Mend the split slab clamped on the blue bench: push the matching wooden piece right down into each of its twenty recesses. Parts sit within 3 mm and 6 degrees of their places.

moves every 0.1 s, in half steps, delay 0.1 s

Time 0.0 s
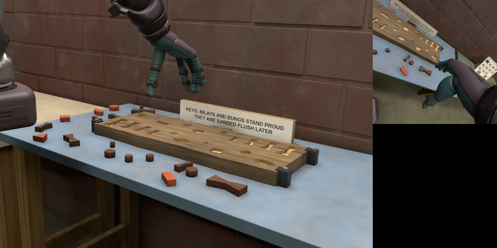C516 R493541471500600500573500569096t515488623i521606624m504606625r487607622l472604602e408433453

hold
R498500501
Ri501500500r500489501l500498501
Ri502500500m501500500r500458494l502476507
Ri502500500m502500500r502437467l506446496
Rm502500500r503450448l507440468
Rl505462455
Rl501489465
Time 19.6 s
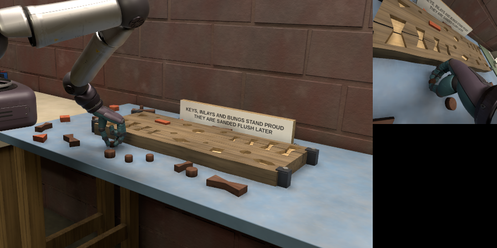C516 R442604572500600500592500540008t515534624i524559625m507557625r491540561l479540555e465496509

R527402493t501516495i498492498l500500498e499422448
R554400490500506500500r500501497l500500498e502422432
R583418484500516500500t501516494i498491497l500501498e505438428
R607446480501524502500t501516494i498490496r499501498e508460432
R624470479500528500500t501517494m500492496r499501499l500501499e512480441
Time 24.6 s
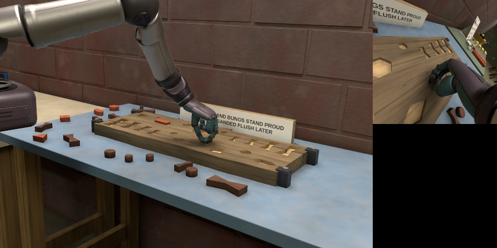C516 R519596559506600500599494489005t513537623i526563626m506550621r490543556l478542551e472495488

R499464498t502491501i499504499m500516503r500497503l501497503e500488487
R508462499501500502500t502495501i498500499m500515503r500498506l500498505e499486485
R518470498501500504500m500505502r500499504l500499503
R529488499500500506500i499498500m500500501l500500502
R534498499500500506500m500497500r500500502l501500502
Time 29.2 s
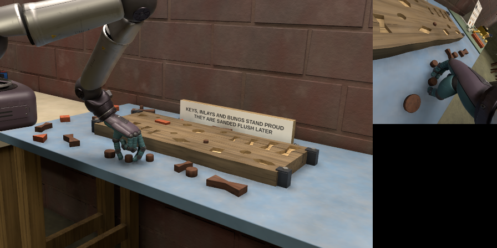C516 R460606540500600500599500489026t515526625i524568626m506567625r490540566l479539560e471493491

Rt501513497i499494499m500494498r500500498l500500498
Rt500506499i499496499m500497499r499500500l501500500
Rt501513497i499489498m500491498r500500498l500500498
Rt502522493i498485496m500488496r500500497l501500497
R499486498t502525490i498486495m499488495
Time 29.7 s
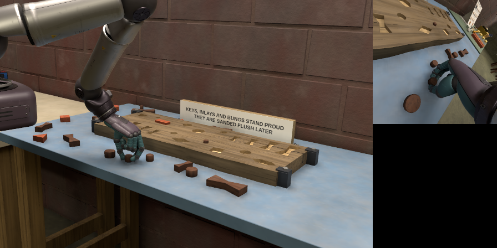C516 R460606540500600500599500489017t515531625i524562626m506562625r490540564l479539557e471493491

R499460498t503527490i498486495m499488495r500500497l501501498
R506428506t503526490r500500497l500501498
R515404520l500500498e481426469
R533400542r500500497l500500498
R550416565
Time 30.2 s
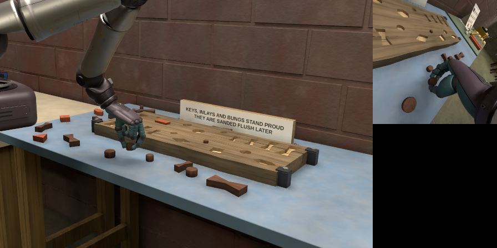C516 R462593542500600500599500489015t515532624i525562626m506562625r490540559l479540554e468482487

R565442586r500501498l500501498
R574468599e498510530
R580486604e503530541
R580496606r499501499l500501499e504542549
R580498606e500544557
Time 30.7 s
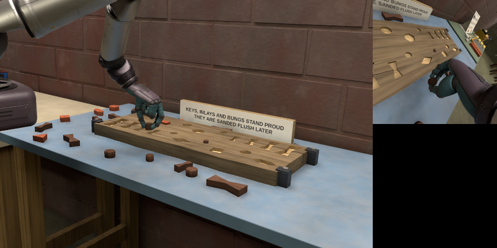C516 R477585562500600499599500489015t515532624i525562626m506562625r490541557l478541552e467483493

R580498604e497546560
R575498597r500501499e497548558
R564500584e495544553
R546500560
R526498533502500499500
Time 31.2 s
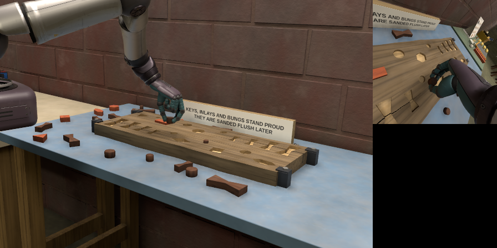C516 R492585581500600499599500489015t515532624i525562626m506562625r490542556l478542551e466491504

hold
hold
hold
hold
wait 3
R499526496502502499500
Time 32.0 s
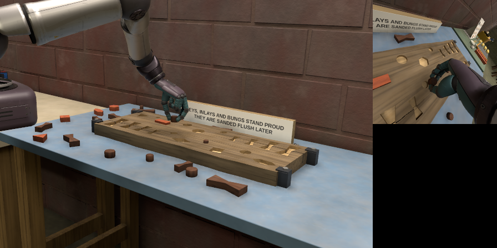C516 R493585583500600500599500489015t515532624i525562626m506562625r490542556l478542551e466492505

R499550496504502499500
R497562497
R497556499504500499500
R497546499
R499542498
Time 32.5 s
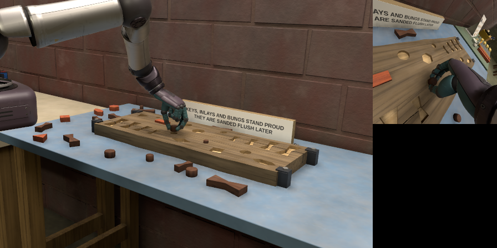C516 R493596583501600502599500488015t515532624i525562626m506562625r490542556l478542551e466498507

R499528498
R499524498
hold
hold
R499512498t501513496i499493498m500494498
R499502498t500501500i500500501m500500501
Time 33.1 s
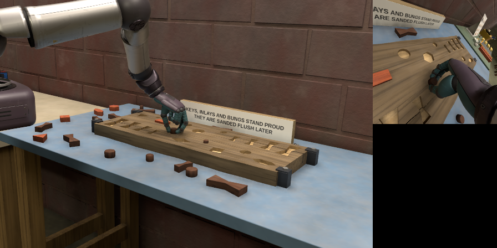C516 R493596583501600503599500488016t514531624i524562625m506562625r490542556l478542551e466499507

R499498498498500501500t500498500i500502500m500502500
R497494499t500496500i500505500m500505500
R497480497t501496500i500507500m500506500r500499502l500499501
R499462496t501496500m500505500r500497503l500500503
R509460495t501498500i499502500r500499506l500499503
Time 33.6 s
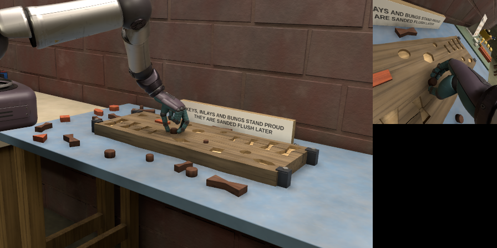C516 R493594583500600502599500488027t515526624i524569626m506568625r490541558l478541552e466497507

R521470495m501500500r500500504l501498506
R533488493498500501500r500500503
R540498493r500500502l500500503
R530510494498500501500r500500502l500500502
R513520495498500501500r500500502
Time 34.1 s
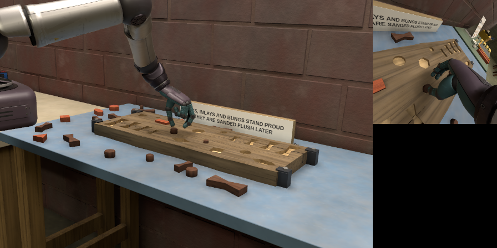C516 R499591582500600501599500488028t515525624i524569626m507568625r490540563l478540558e467496505

R501526497t500501500r500500502
R495530498r500500502
R497534497e503530509
R497536497
R496536495
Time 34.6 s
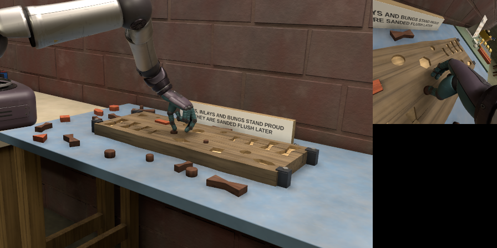C516 R499594583500600501599500488027t514526623i524569626m507568625r490540566l478539559e467499506

Rt501499501
hold
Rt502497502
hold
hold
R489494498t501499501i500498499m500499499
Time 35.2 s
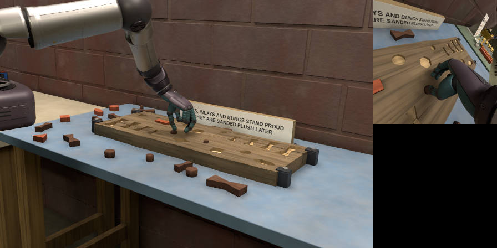C516 R499595583499600502599502488026t514527623i524569626m507568625r490540566l478539559e467499505

R474460498497498497500t502507499i500494498m499495498r500500498l501500499
R442450499497490497500t502515496i499490497m499491497r500500497l501500497
R408452497499482496500t502521493i499488497m499489496r500500497
R381474492499476498500t499492502i500504502m500504502r500500502l500500502
R371488493499474498500r500500502l500500502e489470504
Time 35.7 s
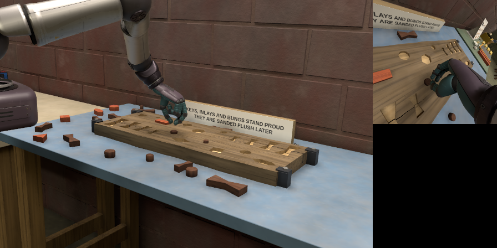C516 R487588582500600500600500496001t517542620i523558623m506559622r490540564l479539557e466491504

R367496495500474500500m501508503r500500502e488476508
R365498495500474500500r500500501l500500501e486482515
R363498494500474500500e482484523
R363500494500472500500e481488530
R365500493500474500500e478492535
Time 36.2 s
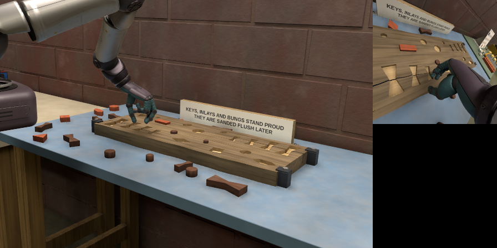C516 R459588582500600500599500515025t515526624i523566626m507567625r490540566l479539560e462487508

R365500493500474500500e476494540
R365500493500474500500e474498543
R365498493498474501500
R365498493499474503500
R365500495501472502500
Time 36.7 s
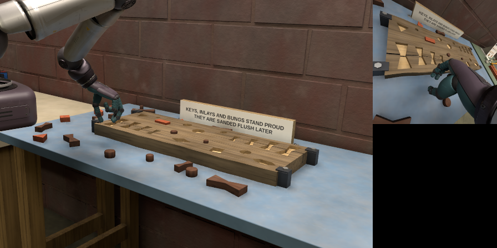C516 R431588581500600500594500533025t515526624i523566626m507567625r490540566l479539560e456486517

R369506494501472502500
R377518493500472500500e461522560
R403548493500480500500e463548564
R431580496500488500500e470566561
R463594496e476574553
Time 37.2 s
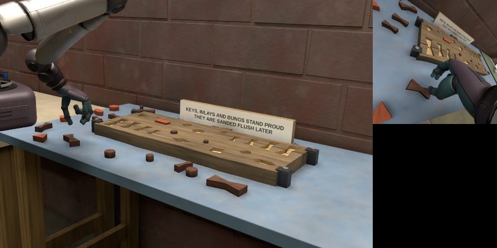C516 R408594580500600500588500548025t515526624i523566626m507567625r490540566l479539560e448492530

R482588498e485568537
R495558498
R499530496
hold
hold
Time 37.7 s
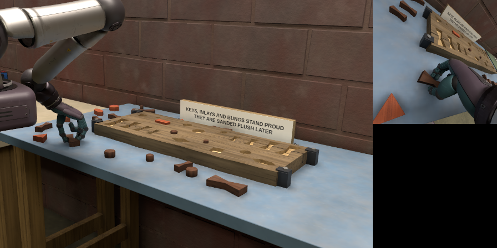C516 R406606580500600500587500549025t515526624i523566626m507567625r490540566l479539560e446501534

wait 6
Rt500505500i500494500m500495500
hold
Rt500505500i500494500m500495500
Rt500504500i500494500m500495500
Rt500504500i500496500m500495500
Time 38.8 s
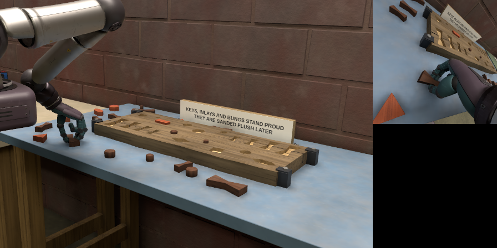C516 R406606580500600500587500549015t515531624i523561626m507562625r490540566l479539560e446501534

Rt500499500i500499499m500495500
Rt501511497i499493498m499496498r500500499l500500499
Rt502523491i498488495m499492495r500500497l501500497
Rt504532486i497484494m499488493
Rr500500497l501501497
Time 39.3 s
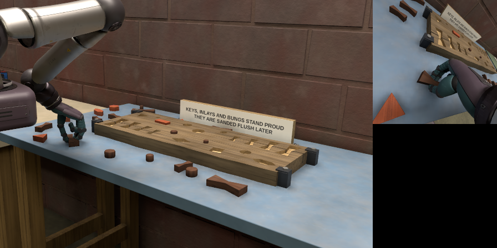C516 R406606580500600500587500549011t515532624i524558626m506559625r490540564l479539558e446501534

R501482497i497483493m499487493r500500497l501500497
R502454499t504529488r500500497l500500498
R514422504r500500497l500500498
R532398514e519428456
R545400521500508500500r500501497l500501498
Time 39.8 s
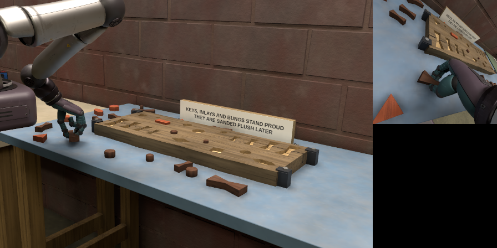C516 R407599581500600500587500549010t515533624i523559626m506558625r490540560l479540554e448493531

R548424522500524500500
R546454522500538500500
R546476522500546500500r500501499l500501498
R551486525500550500500
R560492528500550500500
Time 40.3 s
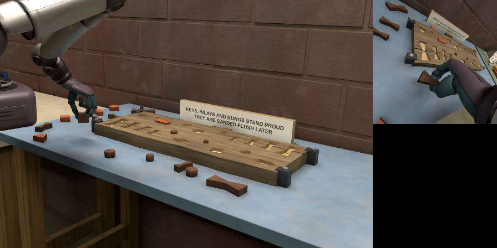C516 R417586586500600500595500530010t515533624i523559626m506558625r490541557l478541552e449488527

R568494532500552500500t503529488r499501499e504524507
R573496534500552500500
R576498536500552500500
R576498536500550500500
R576498536499550498500
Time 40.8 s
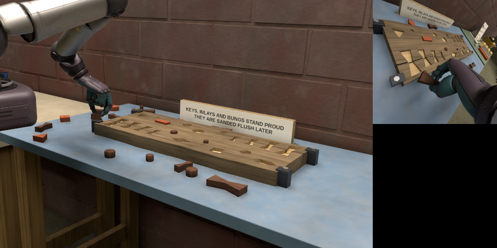C516 R431586593500600500600500493010t515533624i523559626m506559625r490542556l478541551e449493529

R576498536502550499500
R576498536502550499500
R576498537502550499500
R571498535500548500500
R561498530500542500500
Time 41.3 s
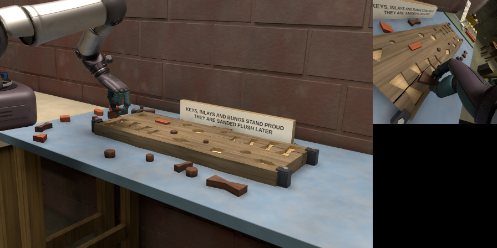C516 R447585601500600500591500459010t515533624i523559626m506559625r490542556l478541551e446499534

R544498519500530500500
R527498510
hold
hold
hold
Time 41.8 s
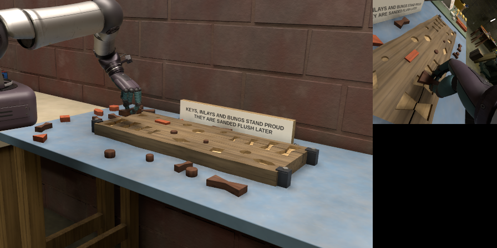C516 R454586605500600500583500444010t515533624i523559626m506559625r490542556l478541551e444503537

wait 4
R499498496500502500500
R499502496
R501524497501500497500
R501548497
R501558497
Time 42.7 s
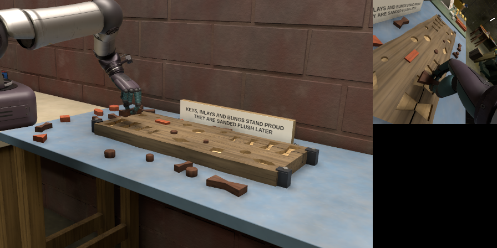C516 R454587605500600500583500444010t515533624i523559626m506559625r490542556l478541551e444505537

R501554497501500497500
R501544497
R501540496
R499528496500500500500
hold
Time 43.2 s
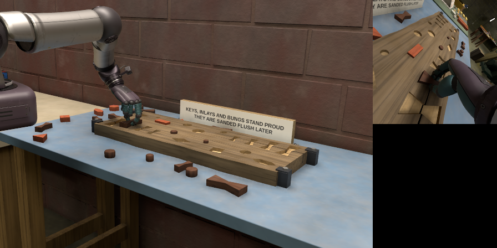C516 R454596605502600501583499444010t514533624i523558626m506558624r490542556l478541551e443509539

hold
hold
R499510496t502515495i499491497m500493497
R499500498t501500500i500499500m500499500
R499496498t500498500i500502500m500502500
R499492498t500496500i500505500m500504500
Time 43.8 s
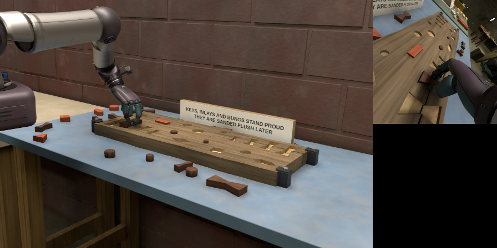C516 R454596605502600501583499444012t514531624i523559626m506559625r490542556l478541551e443509539

R499478496t500496500i500505500m500505500
R501462496m500503500
R506460492t500499500i500503500m500502500r500500503l500500502
R511470488t501500500i501502500r500499504l500499503
R519486481501500502500m500501500r501497504l501498506
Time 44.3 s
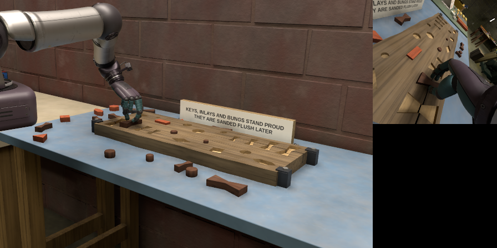C516 R455591605502600501583499444022t514528624i523565626m506564625r490542558l478541552e444506537

R520498478r500499505l500499504e521500482
R517510482499500503500r500500504l500500502e515510489
R511520488r500501503l500500502e508516493
R502526493r500500502e501520502
R499530496r500500502
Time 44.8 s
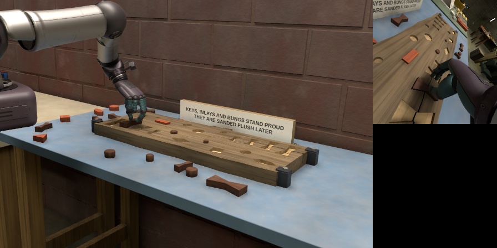C516 R458592602500600500583500444022t515528624i524566626m506565625r490541564l478540557e447507535

R498536494t500500501l501500501
R498538494
R500534494t500500501l500500501
R500534494
Rt501499501
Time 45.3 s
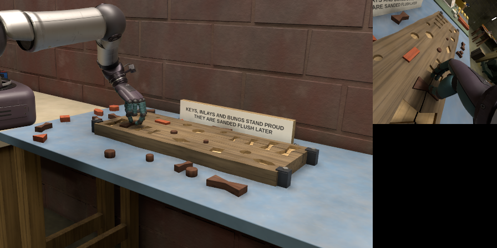C516 R458594602500600502583501444021t514529624i524566626m506565625r490540566l479540559e447508535

R500534494
hold
Rt501498502
R498516488495498498500t501487502i500509500m500510501
R494484477495496498500t501484502
R487468449495488498500t501483501m500508500
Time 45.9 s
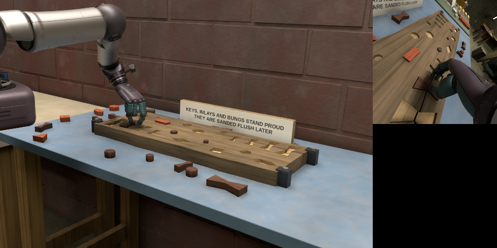C516 R458594601499600502583502444027t516528624i524570626m506570625r490540566l478540559e448507534

R473468414497478499500t499485501
R468474382499470498500t499499500
R465488362500466500500t499505499
R464496358498464501500e548444412
R462500359498464501500e542450414
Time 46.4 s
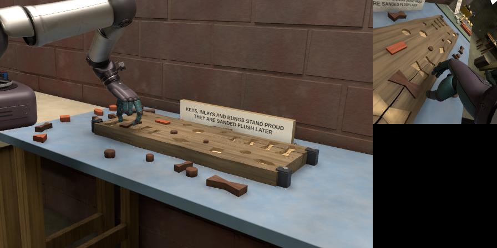C516 R453590582500600501591500460043t515516625i524575626m506575625r490540566l478540559e458494519

R462500359498464501500e535454416
R462500359500464500500e527454419
R467518374500468500500e521474438
R474550399498476501500e520508466
R482576434498484501500e518542496
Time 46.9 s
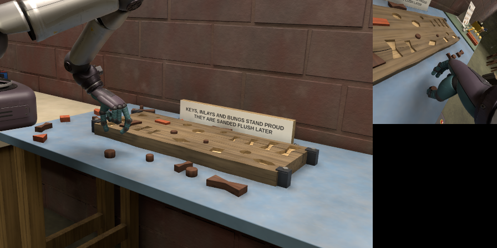C516 R445592555500600501599500483041t515518624i524575626m506575625r490540566l478540559e464487504

R488588466
R495574487
hold
R499518498
hold
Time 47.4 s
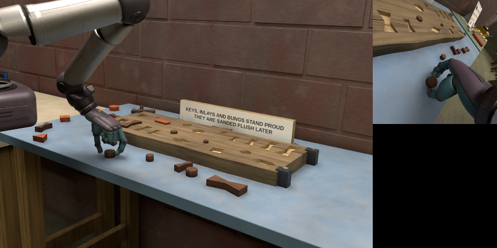C516 R444606549500600500599500489041t515518624i524575626m506575625r490540566l478540559e466495507

hold
R499500498
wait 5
Rt500505500i500494500m500495500
hold
Ri500494500m500495500
Rt500504500i500493500m500495500
